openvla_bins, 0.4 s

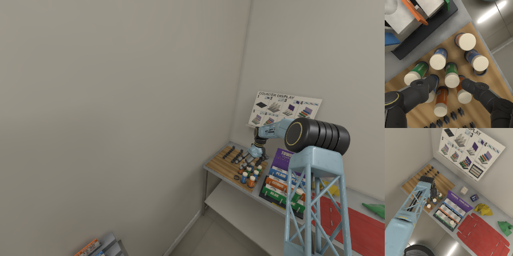R 464 280 979, 0 89 45, -99 8 -15, 42, tips 0 -34 176, 30 122 159, 0 31 178, -30 124 157. Base. Camera 853, 0 -89 -46

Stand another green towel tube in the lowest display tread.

119 139 146 128 129 129 70 128 128 128 128 128 128 128 128 128 128 128 128 128 128 128
